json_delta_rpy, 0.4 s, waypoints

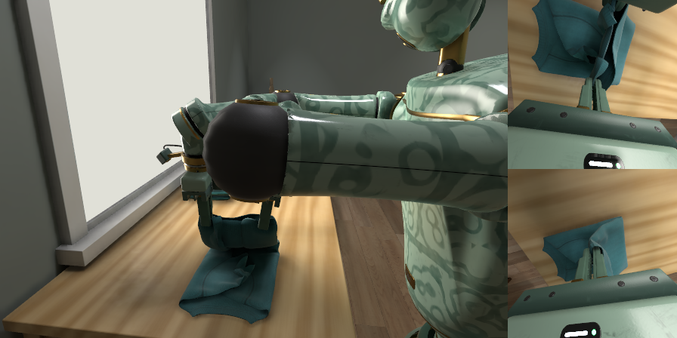R 577 -7 132, 0 -15 -99, -1 -99 15, 5. L 454 -5 132, 17 -15 -97, -1 -99 15, 4. Base. Camera 381 606 419, 15 -95 -27, -99 -15 -1

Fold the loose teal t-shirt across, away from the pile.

{"right": {"position": {"x": 0.1, "y": -0.8, "z": -0.1}, "rotation": {"roll": 0.1, "pitch": 0.0, "yaw": 0.0}, "grip": 0.06}, "left": {"position": {"x": 0.0, "y": -0.7, "z": -0.1}, "rotation": {"roll": 0.1, "pitch": 0.0, "yaw": 0.0}, "grip": 0.00}, "base": {"forward": 0.0, "left": 36.1, "turn_left": 0.0}}
